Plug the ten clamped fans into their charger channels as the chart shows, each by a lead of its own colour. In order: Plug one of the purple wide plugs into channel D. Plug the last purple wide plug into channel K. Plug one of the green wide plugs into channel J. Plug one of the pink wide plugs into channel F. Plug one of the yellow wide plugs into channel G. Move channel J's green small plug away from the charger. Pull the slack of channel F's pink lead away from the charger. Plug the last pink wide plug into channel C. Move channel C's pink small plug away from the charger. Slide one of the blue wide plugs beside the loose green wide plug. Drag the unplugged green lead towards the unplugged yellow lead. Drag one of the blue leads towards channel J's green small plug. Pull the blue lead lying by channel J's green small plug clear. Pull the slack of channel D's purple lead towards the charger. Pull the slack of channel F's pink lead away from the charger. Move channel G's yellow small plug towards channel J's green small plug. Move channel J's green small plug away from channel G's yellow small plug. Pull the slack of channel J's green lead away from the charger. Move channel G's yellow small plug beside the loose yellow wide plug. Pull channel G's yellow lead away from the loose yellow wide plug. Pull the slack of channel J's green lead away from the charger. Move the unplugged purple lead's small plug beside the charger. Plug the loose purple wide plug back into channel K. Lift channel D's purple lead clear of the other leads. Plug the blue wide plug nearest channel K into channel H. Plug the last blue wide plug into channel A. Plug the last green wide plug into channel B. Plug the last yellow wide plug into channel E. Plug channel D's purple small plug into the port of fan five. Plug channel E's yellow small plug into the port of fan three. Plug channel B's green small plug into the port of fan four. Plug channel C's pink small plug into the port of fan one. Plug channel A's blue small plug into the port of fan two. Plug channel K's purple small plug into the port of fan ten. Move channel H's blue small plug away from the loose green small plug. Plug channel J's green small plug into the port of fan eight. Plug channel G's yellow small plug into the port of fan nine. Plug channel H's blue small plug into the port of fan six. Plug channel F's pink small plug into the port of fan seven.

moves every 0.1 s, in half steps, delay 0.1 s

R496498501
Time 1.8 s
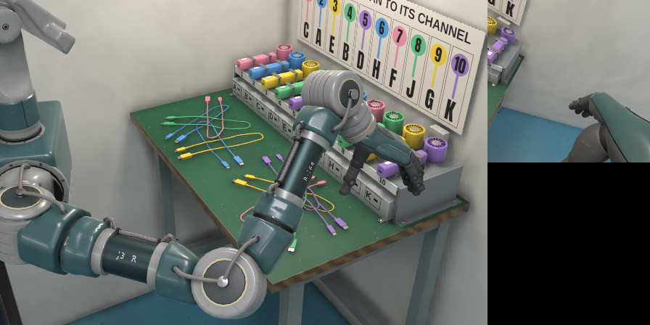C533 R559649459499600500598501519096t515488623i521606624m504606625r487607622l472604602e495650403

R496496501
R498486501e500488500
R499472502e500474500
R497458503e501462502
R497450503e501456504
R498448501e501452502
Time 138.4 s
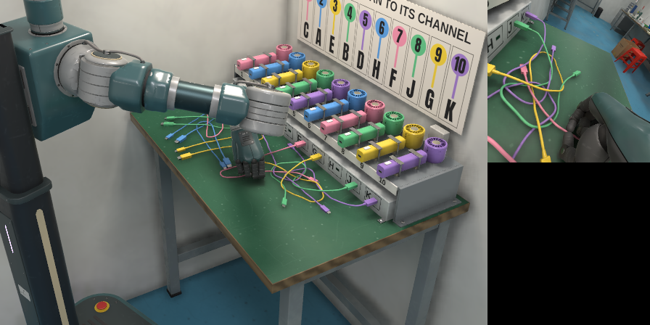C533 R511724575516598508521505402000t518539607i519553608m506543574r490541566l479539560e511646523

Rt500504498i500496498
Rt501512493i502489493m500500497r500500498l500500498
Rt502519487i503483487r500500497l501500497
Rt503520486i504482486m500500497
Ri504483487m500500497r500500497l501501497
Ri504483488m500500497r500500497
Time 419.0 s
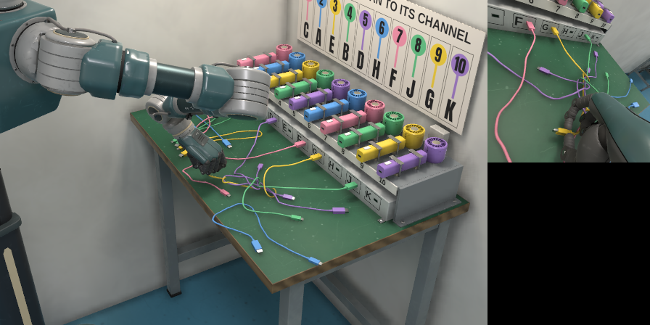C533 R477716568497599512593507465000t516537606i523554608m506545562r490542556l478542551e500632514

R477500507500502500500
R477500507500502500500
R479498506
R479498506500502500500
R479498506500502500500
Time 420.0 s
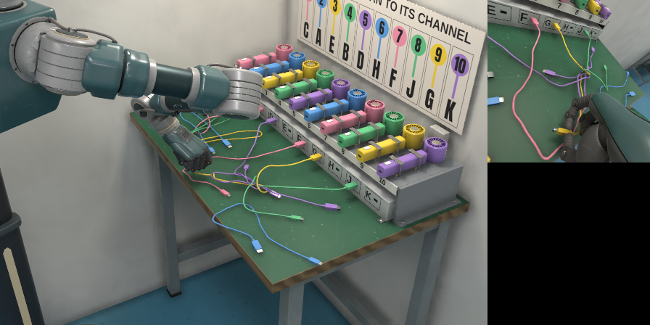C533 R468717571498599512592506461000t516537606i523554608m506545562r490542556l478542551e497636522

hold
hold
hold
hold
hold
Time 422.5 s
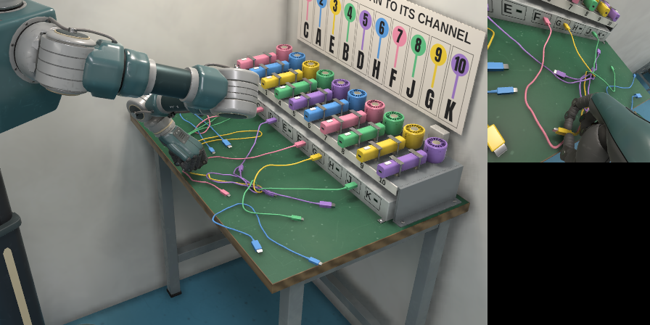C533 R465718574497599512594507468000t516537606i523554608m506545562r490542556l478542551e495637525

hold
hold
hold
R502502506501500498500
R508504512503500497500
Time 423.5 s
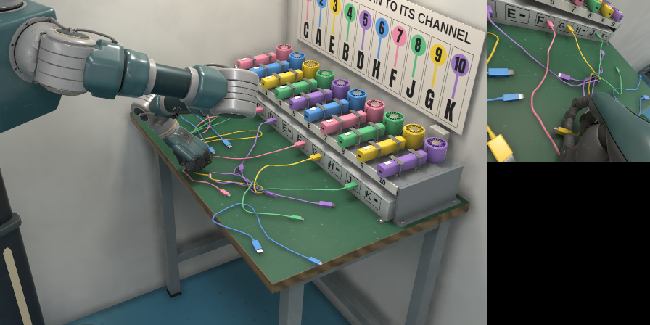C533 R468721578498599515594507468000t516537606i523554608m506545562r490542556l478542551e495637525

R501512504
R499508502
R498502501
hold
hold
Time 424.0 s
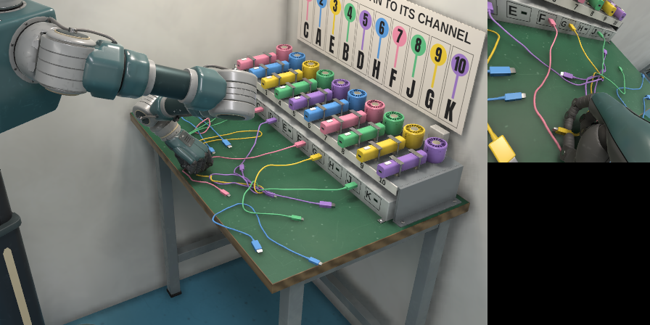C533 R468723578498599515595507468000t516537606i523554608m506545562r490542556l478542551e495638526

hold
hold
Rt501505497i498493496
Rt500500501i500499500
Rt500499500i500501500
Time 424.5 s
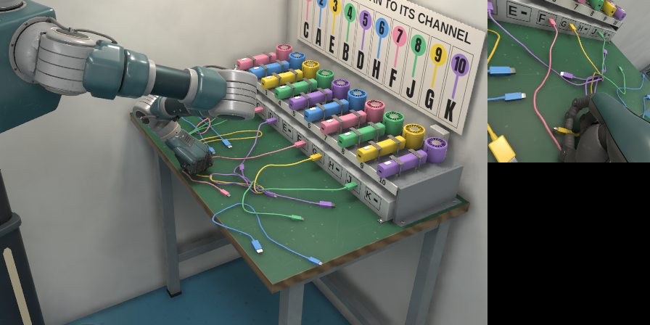C533 R468723578498599515595507468000t516537606i523554608m506545562r490542556l478542551e495638526

Rt500498500i501502500
Rt501498500i501503500
Rt501497500i501504500m500500501
Rt500492501i498509500m500499505r500498503l500499501
Rt501493501i496509500m500499506r500498506l501498505
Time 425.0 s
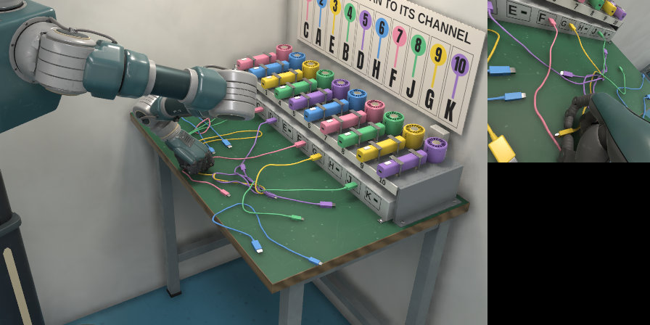C533 R468723578498599515594507468003t517534606i524558608m506545563r490542556l478542551e494638526

Rt500496500i496506500m500500506r500498505l500498504
Ri497502499m500500506l500500504
R498490499t500500499i498500499m500499505r500500502l500499504
R497476497500502500500i498500500m500499504r500500502l501499504
R500462487502514499500r500500502
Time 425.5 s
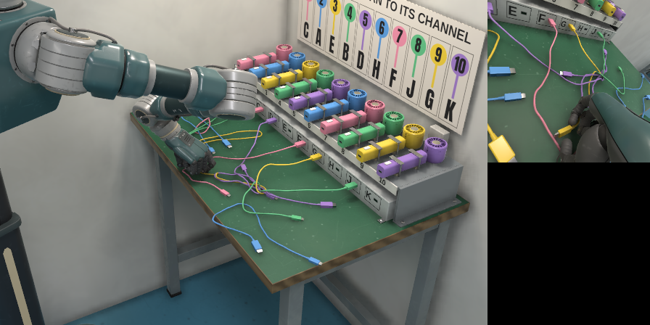C533 R468722578498599515594507468011t517528606i519566608m506543573r490540563l478539557e495638526

R505456474503536497500i499500500r500500502e511484488
R507456460503554497500r500500502e511476495
R510458457503564497500r500500502e512468498
R512468457503566497500e513460500
R514482456501568498500e510466499
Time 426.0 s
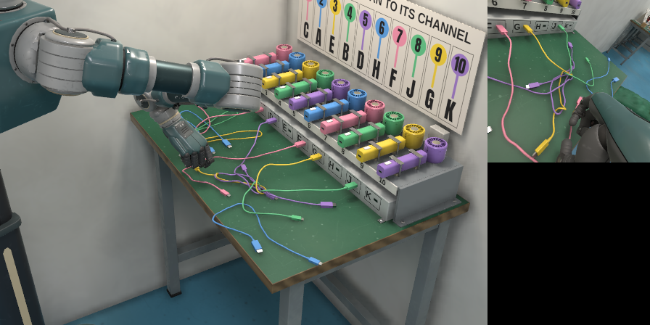C533 R471711570507598517575506434011t517528606i518566608m506543574r490540566l479539559e497633524

R514492458501568498500e510468497
R514496458501568498500e510482484
R515496460501568498500e510496472
R514496458499568498500
R511498467499554498500
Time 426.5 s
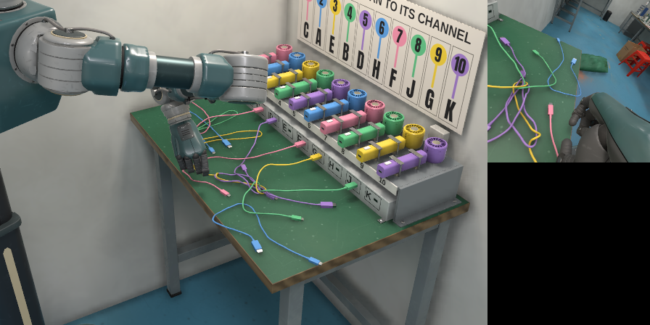C533 R476709559518598512525507403011t517528606i518566608m506543574r490540566l479539559e500627521

R503498482
R499500496500506500500
R496498501
hold
hold
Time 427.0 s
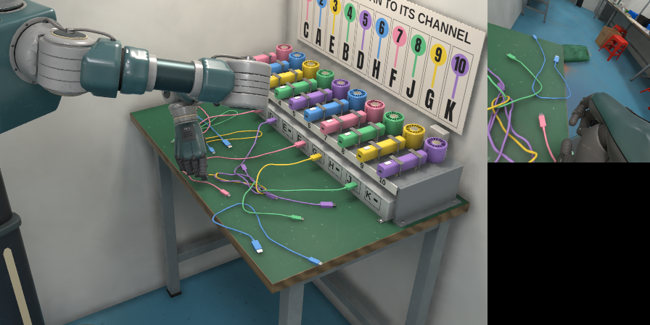C533 R477709556520598508507507400011t517528606i518566608m506543574r490540566l479539559e501628517

R513506521501504502500t500502500i500497500
R525514542501508502500i500498499
R533518553501510504500t501507498i501493497m500500498r500501498l500501498
R530520550499508504500t500501500i500499500m500501500r500501500l500500501
R528522544501508502500t501504498i501495498m500500499r500500499l500500499
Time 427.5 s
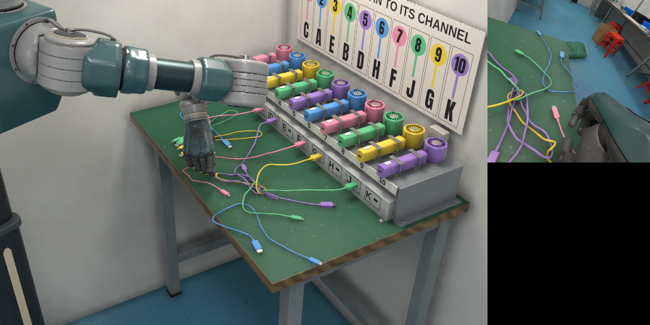C533 R482712564518598507502507400005t518533605i518561606m506543573r490540565l479539558e500629520

R522528537501510502500t500498502i500502502m500500501r500500501l500500501
R517534528501510502500t500501500i500498500
R512536519500508500500t499498502i499502502
R505530511
R501522504501502498500
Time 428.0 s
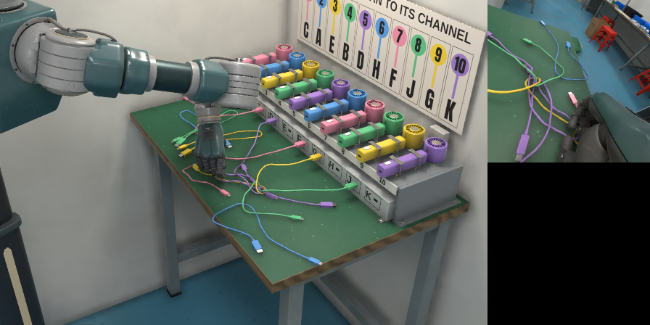C533 R487720572517598505494506400005t517532606i518561608m506543574r490541566l478539559e496633527

R498516501t500499500i500501500
R498514499
hold
Rm500500501
R498504501
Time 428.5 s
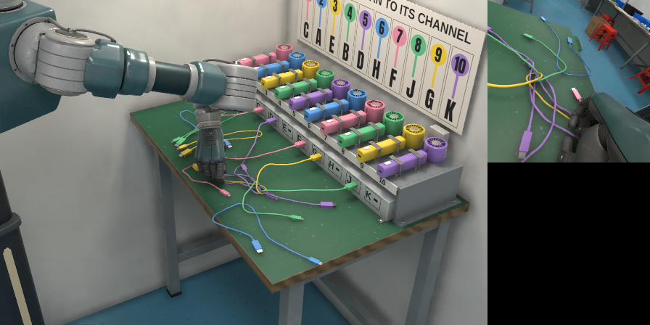C533 R488723572518598505494507400006t517531607i518562607m506543574r490541566l478539559e495635528

hold
hold
Rm499501500
hold
Rt500503500i500498501
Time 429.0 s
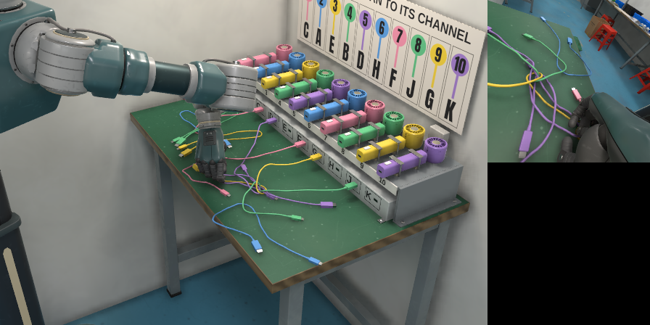C533 R488723572518598505494506400007t517531607i518562607m506544574r490541566l478539559e495636528

Rt500505500i500496501
hold
Ri500495500m501500500
Ri500500499
Rt500501500m500500501
Rt500502500
hold
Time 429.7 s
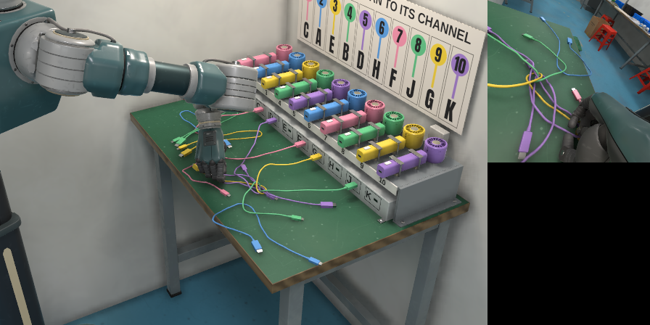C533 R488723572518598505493506400001t517537607i518561607m506544574r490541566l478539559e495636528

Rt500502500i500500501
Rt500502500
hold
Rt500502500
Rt500503500
hold
Rt500503500
Rt500503500
Rt500503500
Rt500504499
Rt501503497i501496498
Rt502510492i502489494m500500497r500500498l501500498
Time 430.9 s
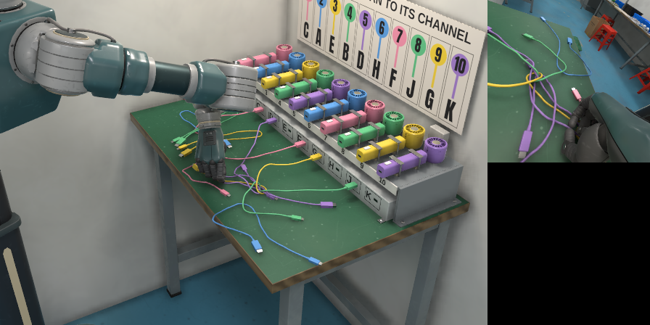C533 R488723572518598505494506400000t517545607i518562608m506544574r490541566l478539559e495636528

Rt503516487i503482490r500500497
Rt503517487i503482490m500500497l501500497
Rt503516488m500500497r500500497
Ri502484491m500500497r500500497l500500498
Rm500500497r500500497l500500498
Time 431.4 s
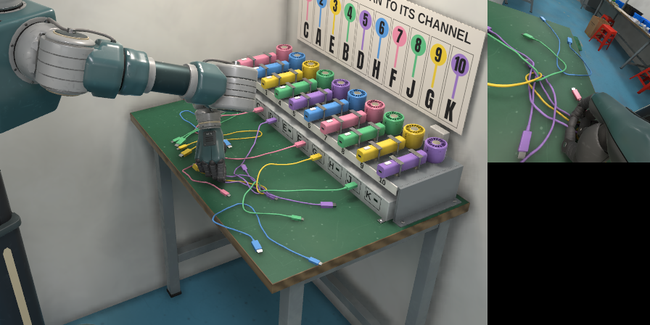C533 R488723572518598505493506400000t518547605i519558606m506544570r490540562l479539556e495636528

Rm500500497r500500497l500500498
Rm500500497l500501498
R498496499m500500497r500501497l500501498
R497492497m500500497l500501498
R496488495m500500497l500501498
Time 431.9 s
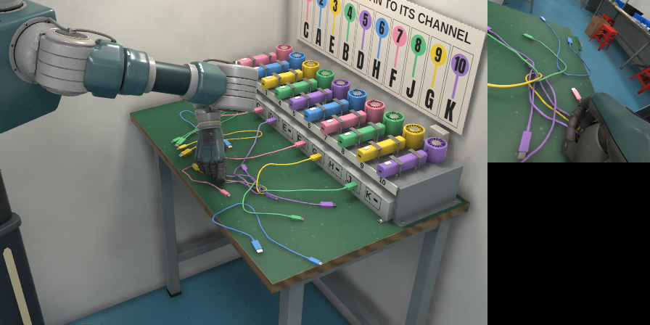C533 R488723572518598505494507400000t518546605i519558606m506544565r490541558l479540553e495635528

R496486493500498500500t503517487m500501498r499501499
R494484487501494498500i503484490l500501499
R495484483501490496500r499501499
R494486481501488496500i503483490r500501499
R494486481499486496500
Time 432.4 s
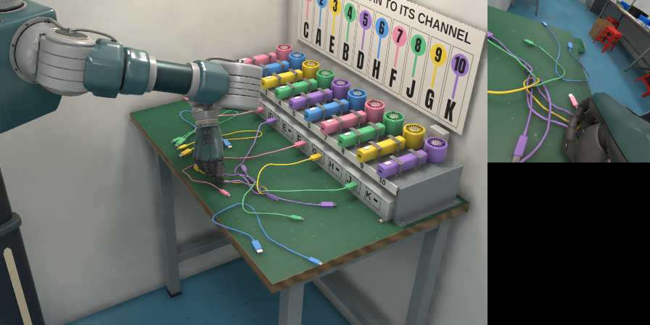C533 R487720570519598507498507400000t518546605i519558606m506545563r490542556l478542551e497633525

R492490480499484496500t504518487
R491492478501480496500
R492494473501476496500
R492494473501474496500t503518486i503482489
R492494473499474496500
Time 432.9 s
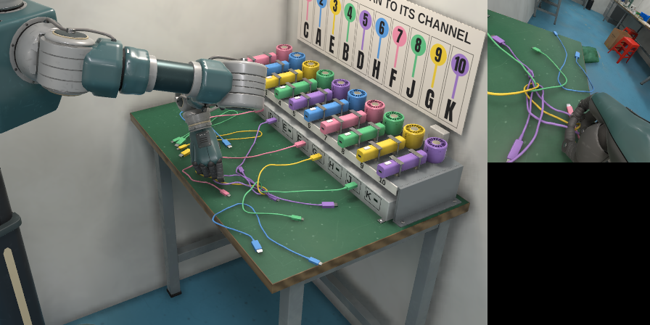C533 R486718563521597511516507402000t518547606i519558607m506545563r490543556l478542551e499631521

R493494477499478498500
R495496485499486498500i503482488
Rt503519486
hold
hold
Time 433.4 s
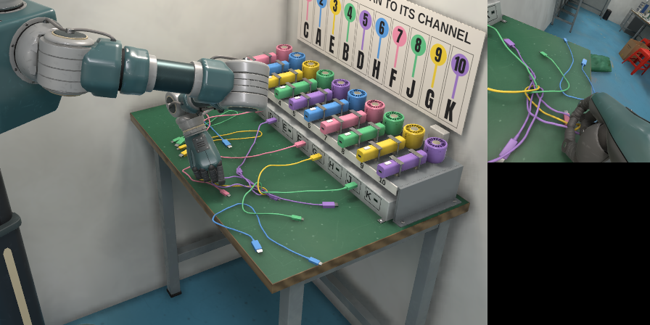C533 R485717560521597513529507405000t518547606i519558607m506545563r490543556l478542551e500629518

R496500499500500500500
hold
hold
hold
hold
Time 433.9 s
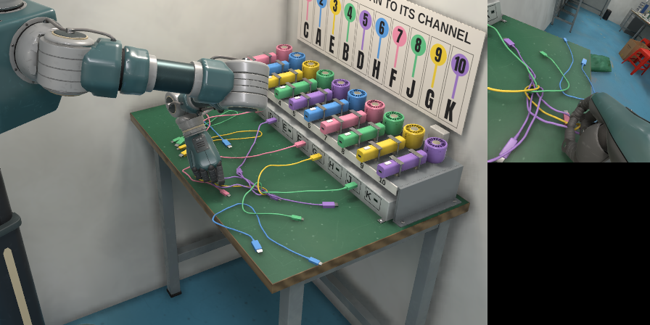C533 R485717560521597513529507405000t518547606i519558607m506545563r490543556l478542551e500629518

R500488500498500507500
R504478499496498514500
R506474500495498518500
R502476501495498518500
R500484500495500512500
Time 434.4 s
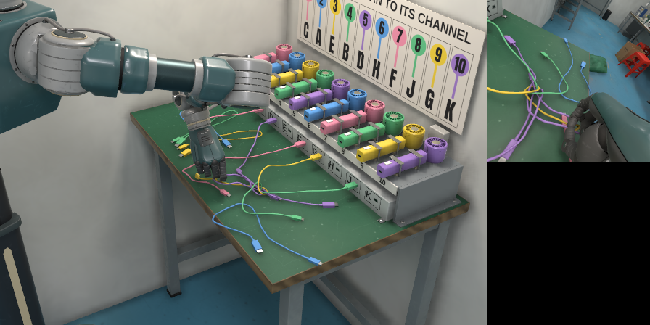C533 R486713560511599511530507405000t518547606i519558608m506545563r490543556l478542551e501627516

hold
R498498501
hold
hold
hold
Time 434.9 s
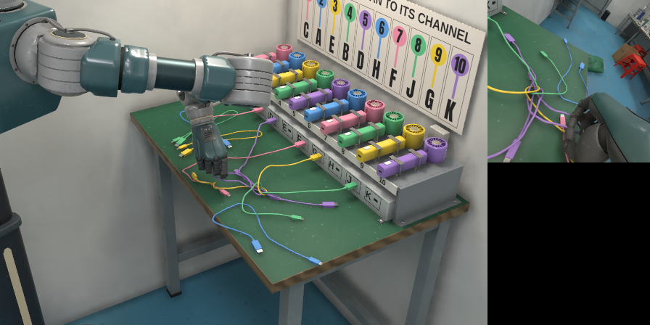C533 R486712559508599509529507405000t518547606i519558608m506545563r490543556l478542551e502626515

hold
hold
hold
hold
hold
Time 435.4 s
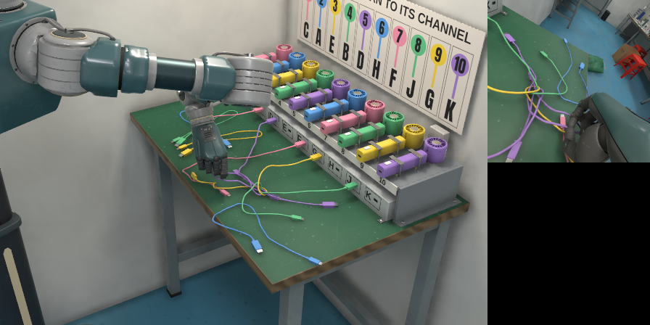C533 R486712559508599509529507405000t518547606i519558608m506545563r490543556l478542551e502626515

hold
R502502485501488498500
R505506469504478493500
R507510460504472493500
R507510460504472493500e507488469
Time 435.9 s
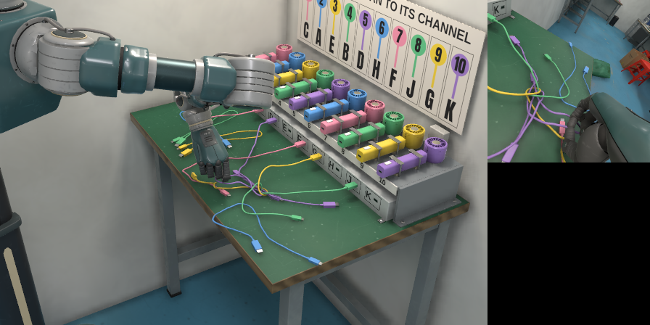C533 R487713556509599512539507408000t518547606i519558608m506545563r490543556l478542551e503625512

R508512464502474493500
R507512469502478493500
R508514472503480495500
R509516474503482497500
R509516474501484498500
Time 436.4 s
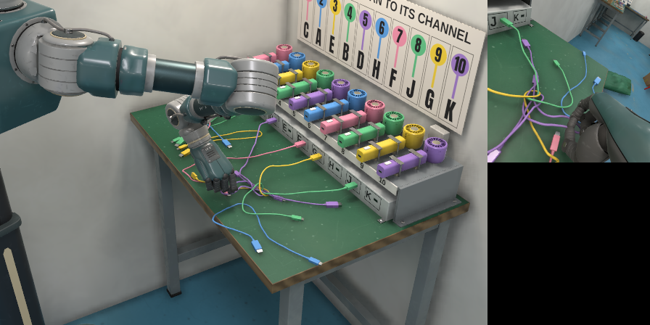C533 R490716548511598517558507419000t518547606i519558608m506545563r490543556l478542551e504623505

R508516477501486498500
R505516482501488498500
R503516489
R502516493
R501514496499500498500
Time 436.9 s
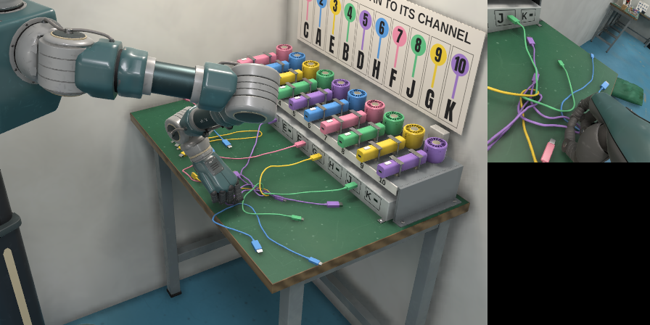C533 R492721543511598519566507425000t518547606i519558608m506545563r490543556l478542551e504624500

hold
R498502499
hold
hold
hold
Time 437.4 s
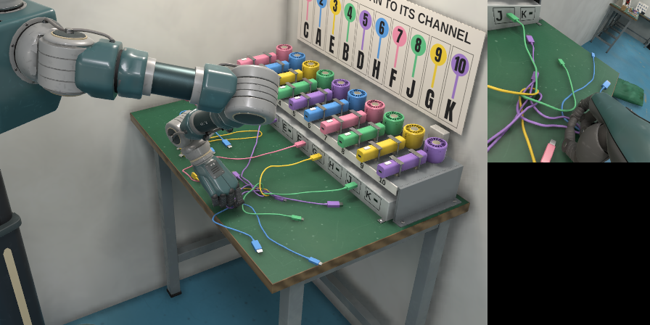C533 R492722543511598518566507425000t518547606i519558608m506545563r490543556l478542551e504625500

hold
Rt503515488i503484490m500500501r500500501l500500501
Rt501501496i501493496m500499505r500498503l501499504
Rt499486500i499504500m500501507r500498506l501498506
Rt500482502i499508501m500499509r500499508l501498506
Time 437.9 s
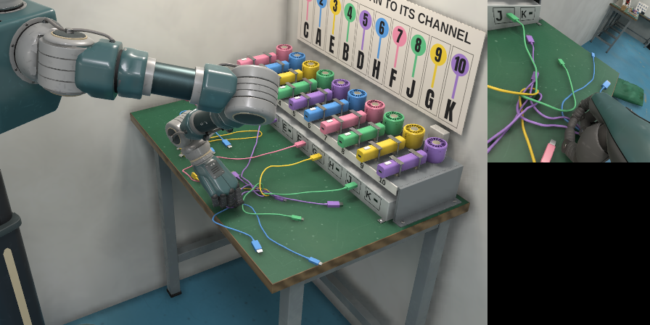C533 R492722543511598518566507425000t518545605i519557607m506544566r490541558l478541553e504625500

Rt499482503i498510501r500499506
Rt500491501i499505500m500499504r500500504l500499503
Rt500498499i500501500
hold
R498490501t500501499
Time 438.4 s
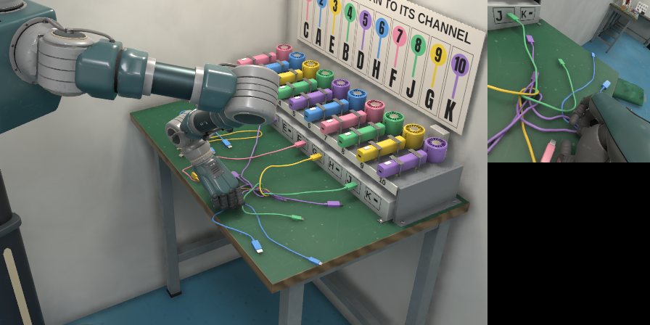C533 R492722543511598518566507425013t518527607i517566608m506544574r490540566l479539559e504625500

R498478501t500501500
R505462496500512500500
R514452492500530500500
R524446491500548500500
R532448488500558500500
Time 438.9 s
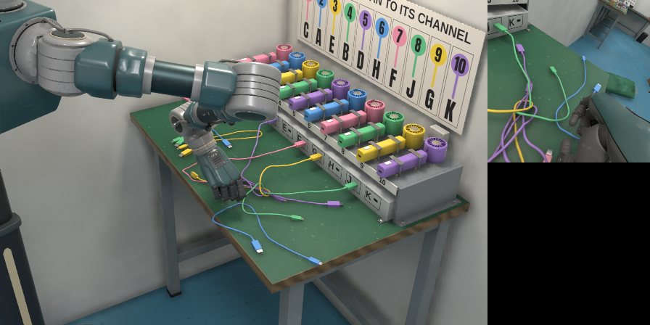C533 R494714542514598517555507417012t518528607i518566608m506544574r490540566l479539560e505622497

R539458490500562500500
R545476489501564498500
R547488490501564496500e501492496
R549494489499564496500
R550494491499564496500
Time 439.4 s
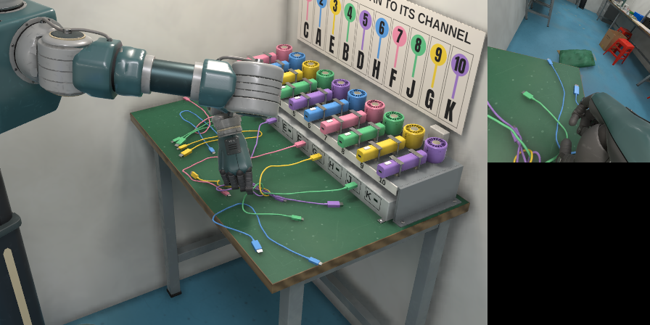C533 R506707539522597507502507400012t518528607i518566608m506544574r490540566l479539560e505619493

R550496491499564498500
R536496493501546498500
R515498495499522498500
hold
hold
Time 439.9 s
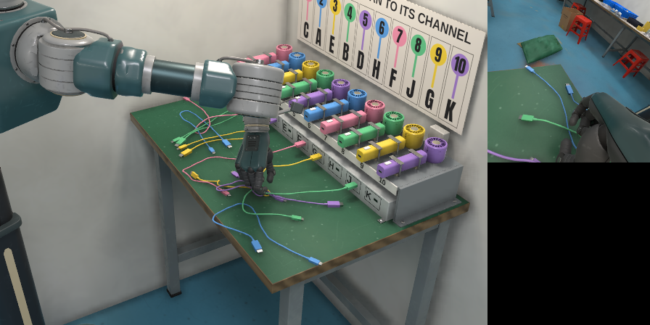C533 R515706537525597498464507407012t518528607i518566608m506544574r490540566l479539560e505619494

R502498501i500499500
R523500501502496499500
R549500502502494499500t500505498i501495498m500500499r500500499l500500499
R561500500502492499500t500502500i500498500m500500501r500499500l501500500
R561500502504490499500t500503499i500496499m500499500r500500499
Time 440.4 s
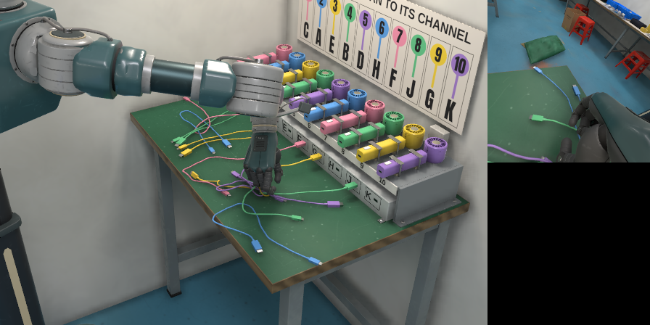C533 R522706537525597499467507406008t518531606i518563607m506544573r490540566l478539559e505619494

R557504502504490499500t501508497i501493497m500500497r500500498l500501498
R553508503501492498500t500499500i500499500m500501500r500500501l500501500
R549514502501492498500t500498501i500502501m500501501r500500501l500500501
R547516503502492499500i499504502
R547516503502492499500m500500501
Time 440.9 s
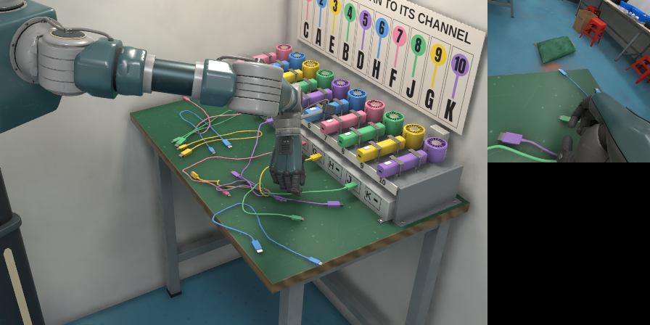C533 R537709538525597503474510404006t518532606i518561607m506544574r490540566l479539559e505620496

R543514504501492498500
R525508501
hold
hold
hold
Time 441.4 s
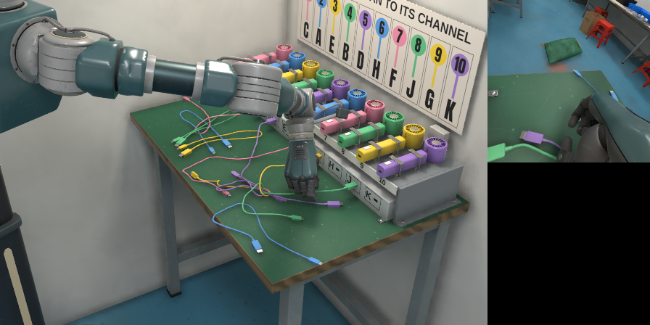C533 R544712538526597505479510403007t518532606i518562608m506544574r490540566l479539560e505622499

hold
hold
R498516507501506502500
R497532511502510506500
R498538513502512506500
R498532513501510504500
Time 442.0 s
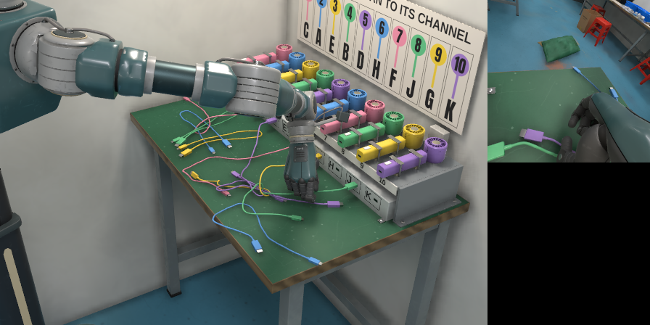C533 R544715539524597504475510404007t518532606i518562608m506544574r490540566l479539560e504624502

R497524509500508500500
R495520506500506500500
R497514505
R499514502498502501500
R498512501
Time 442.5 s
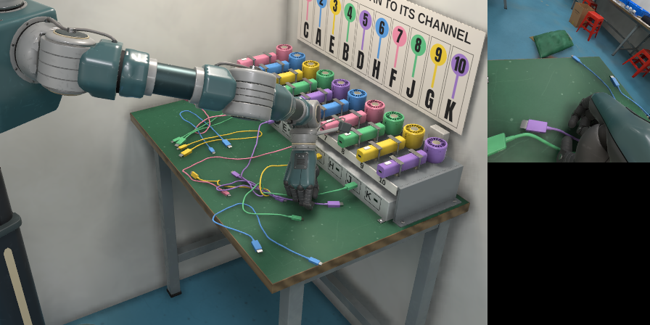C533 R544722542523597503468510406007t518532606i518562608m506544574r490540566l479539560e502629508

R498510501
hold
Rt499500501
R498504501
Ri500500502
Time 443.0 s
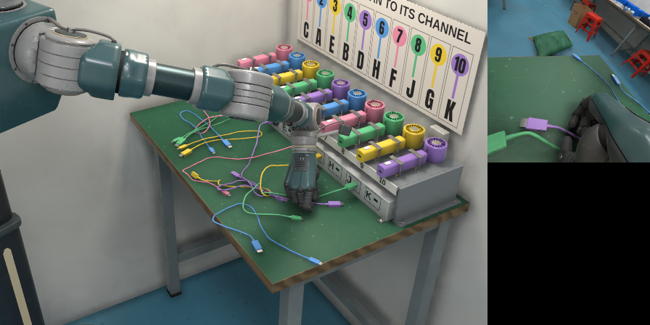C533 R544723542522597502468509406007t518532606i518562607m506544574r490540566l479539560e501631510

Rt500503500i500499502
Rt500505499i500496501
R498504501
Rt500503500i500496501
Ri500496501
